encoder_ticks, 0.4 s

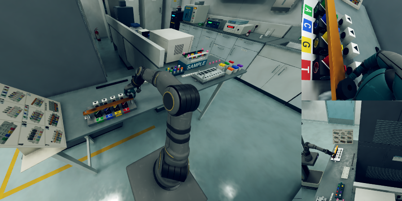R joints 37 20 34 94 24 49 -68, 530 18 103, 1 -2 -100, 67 74 -1, 24, tips 12 14 104, 12 65 105, 5 37 62. Torso joints 491. Base. Camera 11 122 584, 62 -31 -72, -45 -89 0
2473,2275,2435,3117,2318,2602,1277,24,12,14,104,12,65,105,5,37,62,491,0,0,2048

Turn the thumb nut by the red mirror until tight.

2357,2602,2488,2649,2133,3127,857,17,12,19,104,12,60,105,5,37,62,491,0,0,2048
